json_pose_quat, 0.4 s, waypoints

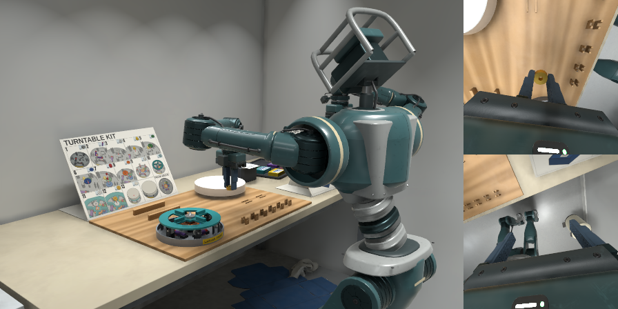R 307 -293 263, -1 1 -100, 0 -100 -1, 110. L 484 91 108, 0 0 -100, -100 4 0, 25. Base. Camera -626 1130 531, 71 -67 -20, -68 -73 1
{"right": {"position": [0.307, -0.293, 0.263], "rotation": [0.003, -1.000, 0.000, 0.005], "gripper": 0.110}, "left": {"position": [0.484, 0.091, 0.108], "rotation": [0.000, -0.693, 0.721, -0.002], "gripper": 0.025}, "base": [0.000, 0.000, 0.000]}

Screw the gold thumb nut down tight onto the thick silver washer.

{"right": {"position": [0.306, -0.293, 0.263], "rotation": [0.002, -1.000, 0.001, 0.004]}, "left": {"position": [0.436, 0.235, 0.111], "rotation": [0.002, -0.783, 0.622, 0.000], "gripper": 0.000}}
